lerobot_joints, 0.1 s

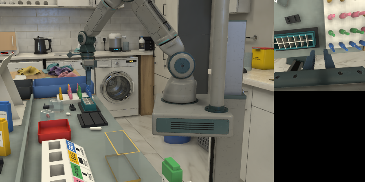R joints -5 29 -30 108 19 48 -58, 515 -153 112, 0 -1 -100, 40 -92 1, 22. Torso joints 537. Base. Camera 110 1258 381, 11 -97 -21, -99 -11 -1
{"j1.pos": -4.9, "j2.pos": 29.3, "j3.pos": -29.8, "j4.pos": 107.7, "j5.pos": 18.6, "j6.pos": 47.8, "j7.pos": -57.9, "grip.pos": 20, "t1.pos": 537.2, "forward.pos": 0.0, "left.pos": 0.0, "turn_left.pos": 0.0}

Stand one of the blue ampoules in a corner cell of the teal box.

{"j1.pos": -0.6, "j2.pos": 30.9, "j3.pos": -30.0, "j4.pos": 105.2, "j5.pos": 19.2, "j6.pos": 49.0, "j7.pos": -62.1, "grip.pos": 20, "t1.pos": 537.6, "forward.pos": 0.0, "left.pos": 0.0, "turn_left.pos": 0.0}
